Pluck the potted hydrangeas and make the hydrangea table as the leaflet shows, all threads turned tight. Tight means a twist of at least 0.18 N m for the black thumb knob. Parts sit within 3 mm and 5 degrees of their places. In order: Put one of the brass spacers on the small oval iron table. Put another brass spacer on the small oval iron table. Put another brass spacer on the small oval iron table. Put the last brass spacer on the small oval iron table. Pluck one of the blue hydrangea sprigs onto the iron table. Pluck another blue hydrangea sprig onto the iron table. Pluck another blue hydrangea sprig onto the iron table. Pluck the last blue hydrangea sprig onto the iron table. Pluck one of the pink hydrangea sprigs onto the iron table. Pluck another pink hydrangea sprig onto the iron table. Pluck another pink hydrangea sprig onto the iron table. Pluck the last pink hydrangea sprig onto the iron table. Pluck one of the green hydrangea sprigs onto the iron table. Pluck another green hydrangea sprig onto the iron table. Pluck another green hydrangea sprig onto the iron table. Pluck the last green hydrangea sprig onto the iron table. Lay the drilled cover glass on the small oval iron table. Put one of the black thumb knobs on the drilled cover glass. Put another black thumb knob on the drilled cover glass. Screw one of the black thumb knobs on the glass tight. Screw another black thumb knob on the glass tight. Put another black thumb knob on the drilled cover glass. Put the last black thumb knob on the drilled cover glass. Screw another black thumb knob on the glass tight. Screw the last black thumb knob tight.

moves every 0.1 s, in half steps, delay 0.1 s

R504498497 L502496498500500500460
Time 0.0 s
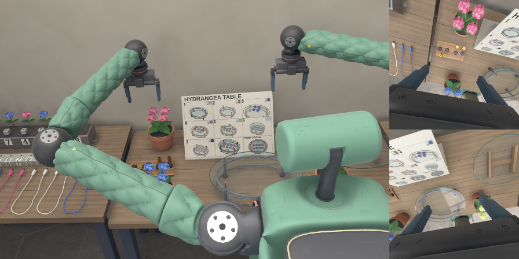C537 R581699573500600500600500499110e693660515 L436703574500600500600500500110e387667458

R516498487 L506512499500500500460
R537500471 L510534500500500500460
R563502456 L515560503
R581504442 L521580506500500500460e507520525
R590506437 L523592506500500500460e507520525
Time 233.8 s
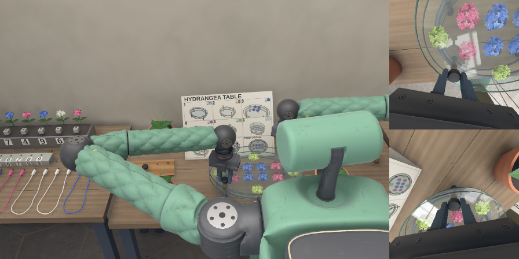C537 R577763550500600500569500427029e699699518 L513764514500600500590500456028e394691479

R504498499500610500500e494504503 L502496498500608500500e505504505
R504498499500610498500 L502496498500610500500e505498505
R504498497500612498500 L502496498502612500500
R504498497500610500500 L502496498502608500500
R504498497500612500500 L502496498500612500500e501498504
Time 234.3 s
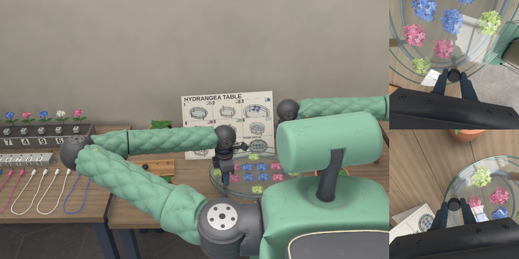C537 R577763550500600500472500404029e699699518 L513764514500600500507500400028e394690479

R504498497500610500500 L502496498500610502500
R504498497500610500500e495504505 L502496498502612502500
R504496497500608500500 L502496500500610500500
R504496497500610500500 L502496500500608500500e505500505
R504496497500612500500e495508505 L502496500500610500500
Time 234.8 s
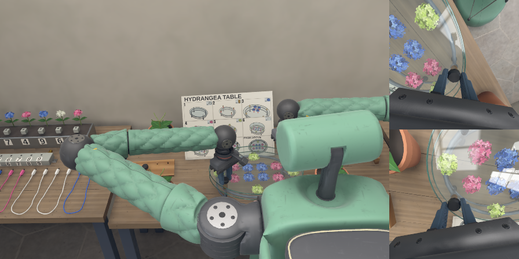C537 R577763550500600500403500477029e699700518 L513764514500600500416500445028e394690479

R504496497500610500500 L502494500502610500500
R502496498500610500500e495502505 L502494500502610500500
R502496498500610500500 L502494500500610500500
R502496498500612500500 L502494500500612500500e501498504
R502496498500610500500 L502494500502612500500
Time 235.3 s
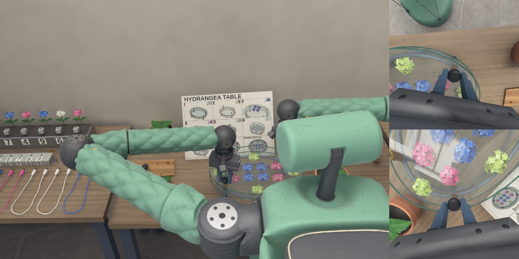C537 R577763550500600500432500573029e699700518 L513764514500600500410500545028e394690479

R502496498500596500510e493504505 L502494500502598500510
R502496498500518500508 L502494500500518500509e505500505
R502496498500436500500 L502494500500436500500
R504498497500396500500 L504496497500396500500e503502506
R502498498500390500500 L501500496500390500500
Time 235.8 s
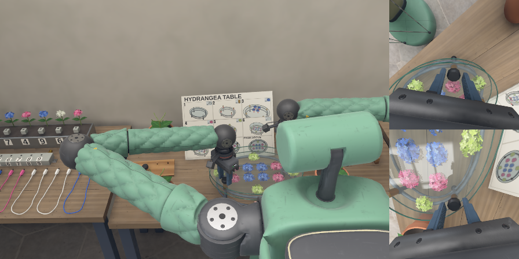C537 R577763550500600500461500592037e699700518 L513763514500600500432500574037e394689479

R502496500500392500500 L502498498502390500500e503502504
R502498498500390500500e496498503 L502498498500388500500
R502498498500388500500 L502496498500390500500
R502498498500390500500 L502496498500390500500
R502498498500390500500 L502498498500388500500e503502506
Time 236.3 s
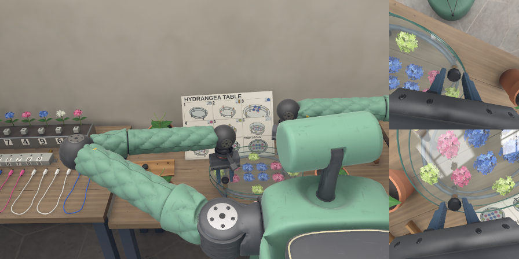C537 R577763550500600500401500513037e699700518 L513764514500600500402500479037e394689479

R502496498500388500500 L502498500500388500500
R502496498500388500500 L504496499500388500500
R502500498500392500500 L502498498500392500500e505506505
R502498500500390502500e496502503 L502498498500390500500
R502496498498390500500 L502496498500390500500
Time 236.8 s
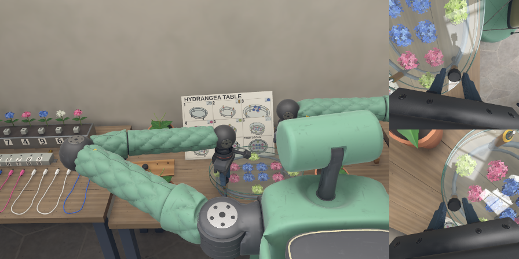C537 R577763550501600500439501421037e699700519 L513764514500600500470500404037e394690478

R502496498500390500500 L502496498500390500500
R502500498500388500500 L502498498498390500500e503508506
R502496500500390500500e496502503 L502496498498390500500
R502496498500390500500 L502496498500388500500
R502496498500388500500e496498503 L502498498500388500500
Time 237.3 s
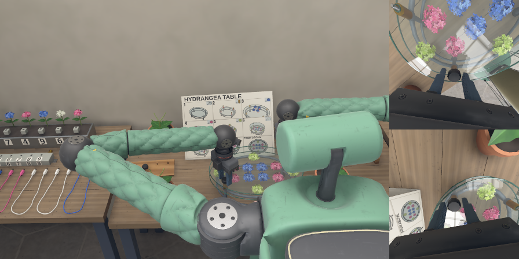C537 R577764550500600500538500407037e699699519 L513764514500600500567500426037e394690479

R502498498500396500500 L502498498500396500500e507504507
R502496500500436500500 L502496500500436500500
R502496498500476500500 L504496497500478500500
R502498498
L502498498
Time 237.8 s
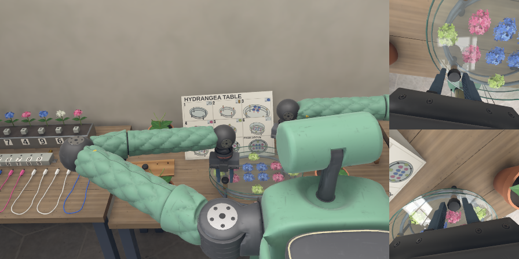C537 R577763550500600500589500454037e699698519 L513764514500600500599500488037e394691478

hold
hold
R502496498500454500500 L502496498500452500500
R502496498500408500500 L502496498500406500500e505504505
R502498498498390500500e498500502 L502498498500390500500
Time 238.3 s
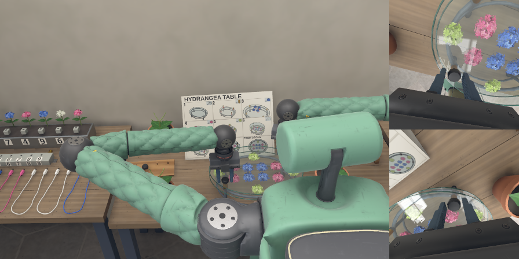C537 R577763550500600500597500476037e699699519 L513764514500600500599500512037e394691478

R504498499498388500500 L502498498500390500500
R502496500500388500500 L502496498500388500500
R502498498500392500500 L502498498500390500500e505506505
R502498498500392502500e494504503 L502496500500390500500
R502498498500406502463 L504496499500406500463
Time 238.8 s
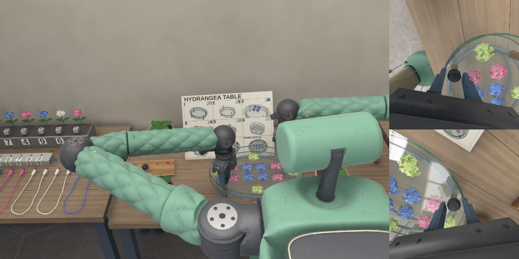C537 R577763550500600500569500572037e699699519 L513764514500600500540500592037e394692478

R502496498500482500500 L504496497500482500500
R502500498500564500500 L502500498500566502500
R502496500502602500500e494502503 L500496498502602502500e505506505
R502496500502612500500 L502496500500612500500
R502496500500614500500 L502496500500614500500
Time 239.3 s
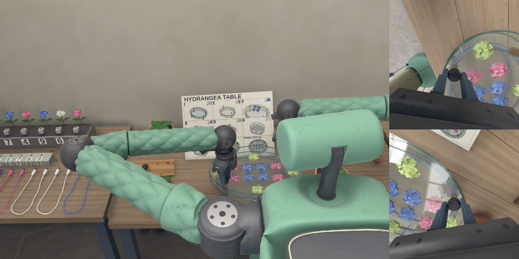C537 R577764550500600500585500553029e699698518 L513764514500600500562500579029e394691479

R502496500500612500500e494502503 L502496500500612500500e501498504
R502496500500612500500 L502496500502610500500
R502496500500612500500 L502496500502612500500e500498502
R502496500500612498500 L502496500500612500500
R504496499500612498500 L502496500500610500500e501498504
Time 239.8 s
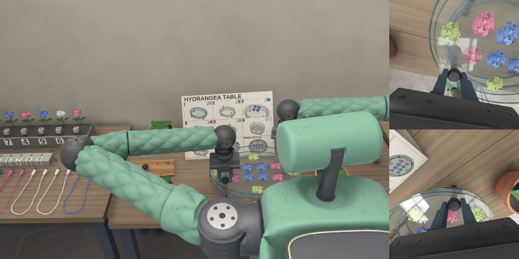C537 R577764550500600500588500452029e699699518 L513764514500600500599500485029e394691479

R504496499500612498500 L502496500500610500500
R504496499500610498500e496500503 L502496500500610500500
R504496499500608498500 L502496500500608500500
R504496499500610498500 L502496500500610500500e501498504
R504496499500612498500 L502496500500612500500
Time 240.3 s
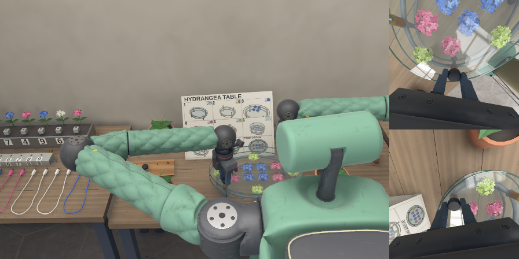C537 R577764550500600500503500400029e699699518 L513764514500600500537500407029e394691479

R504496497500612498500 L502496500500612500500e503498504
R504494497500610500500e492504503 L502496498500608500500
R504494497500612500500 L502496498500612500500
R504494497500612500500 L504496497500612500500
R504494497500610500500e494504503 L504496497500610500500e501500504
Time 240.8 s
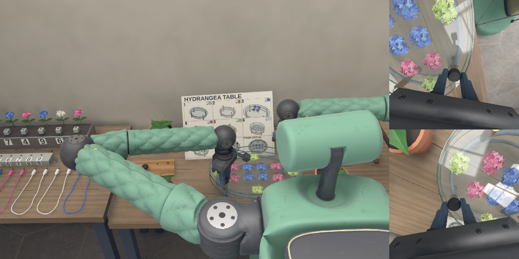C537 R577764550500600500414500449029e699700518 L513764514500600500437500422029e394690479

R504494497500610500500 L502496498500610500500
R504494497500610500500 L502496498500610500500
R504494497500610500500e494504503 L502496498500610500500e503498504
R504494497500608500500 L502496498500610500500
R502494498500608500500 L502494498500610500500
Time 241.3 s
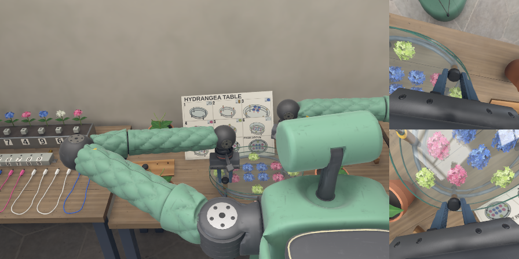C537 R577764550500600500412500548029e699700518 L513764514500600500401500515029e394690479

R502494498500612500500e494504503 L502494498500610500500e505500505
R502494498500612500500 L502494498500610500500
R502494498500596500510 L502494498500596502510
R502494498500518500508 L502494498500520502508e503498508
R502494498500434500500 L502494498500434500500
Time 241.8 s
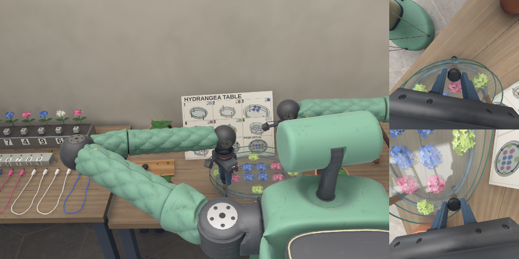C537 R577764550500600500484500599029e699701518 L513764514500600500451500587039e394690479

R502494498500396500500e494498503 L502498498500396500500e501502504
R502494498500392500500 L502500498500390500500
R502494498500392500500 L502496498500392500500e501504504
R502496498500388500500 L502496498500390500500
R502498498500390500500 L502498500500390500500e503502506
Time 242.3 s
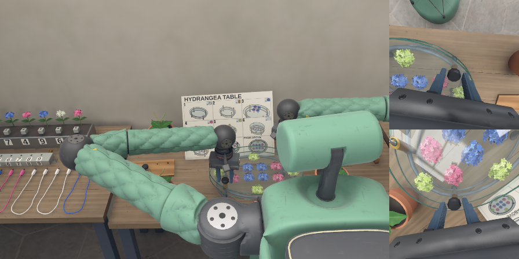C537 R577763550500600500410500544037e699700518 L513763514500600500401500510037e394689478

R502500498500388500500 L502498500500388500500
R502498498500388500500e496500503 L502496498500388500500
R502498498500390500500 L502498498500390500500e507502507
R502496498500390500500 L502498498500390500500
R502496500500390500500 L502496498500388500500
